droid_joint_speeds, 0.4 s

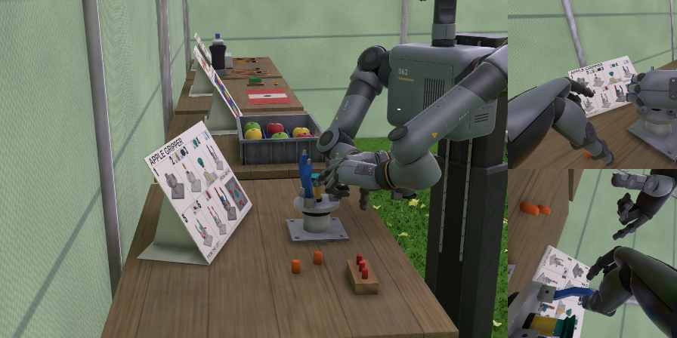R joints 40 5 -75 89 -48 -110 22, 504 28 1027, 48 -84 -26, 87 42 25, 16, tips 16 24 123, 26 69 125, 6 44 74, -13 40 66. L joints 106 71 -131 87 -149 -48 -90, 569 170 1041, -7 -61 -79, -61 65 -45, 71, tips 17 13 122, 29 -105 124, 6 -45 83, -13 -40 78. Torso joints 703. Base. Camera 1458 1175 1510, -52 -80 -29, -83 55 -2

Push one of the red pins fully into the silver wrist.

[0.00, 0.01, 0.00, 0.01, 0.00, 0.01, -0.01, 0.84, 0.000, 0.000, 0.000, 0.000, 0.000, 0.000, 0.000, 0.000, 0.000, 0.000, 0.000, 0.000, -0.01, 0.01, 0.00, 0.00, 0.00, 0.01, -0.01, 0.34, 0.000, -0.013, 0.003, -0.003, 0.026, 0.005, 0.000, 0.001, -0.010, 0.000, -0.003, -0.011, 0.000, 0.000, 0.000, 0.000]
